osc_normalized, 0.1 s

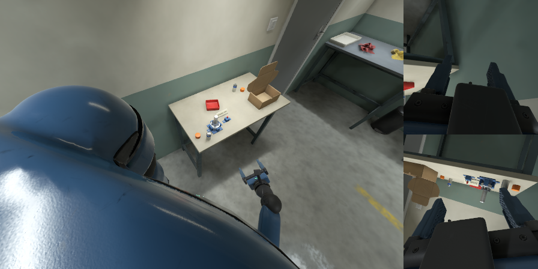R 447 -28 137, 67 54 -50, -74 52 -42, 94. L 254 673 122, 52 39 -76, -23 92 31, 62. Base. Camera 86 42 849, 45 31 -84, 57 -82 0

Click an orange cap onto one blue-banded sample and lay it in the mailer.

[0.000, 0.000, 0.000, 0.000, 0.000, 0.000, -1.00, 0.000, 0.000, 0.000, 0.000, 0.000, 0.000, -0.31, 0.055, -0.040, 0.015]
